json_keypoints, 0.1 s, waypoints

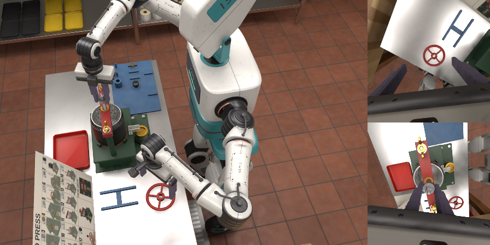R 487 -37 316, 0 0 -100, -94 35 0, 31. L 340 300 205, 0 0 -100, 62 -79 0, 128. Base. Camera 388 879 1409, -13 -56 -82, -98 22 1
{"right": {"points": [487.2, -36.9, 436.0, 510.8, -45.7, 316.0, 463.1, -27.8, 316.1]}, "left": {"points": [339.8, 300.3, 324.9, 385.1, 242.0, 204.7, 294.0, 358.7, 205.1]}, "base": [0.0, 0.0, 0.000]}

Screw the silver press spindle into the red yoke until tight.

{"right": {"points": [487.7, -37.3, 437.1, 514.4, -47.4, 316.9, 459.6, -27.8, 317.2]}, "left": {"points": [339.5, 299.0, 324.7, 385.4, 241.5, 204.5, 294.4, 358.2, 204.9]}}
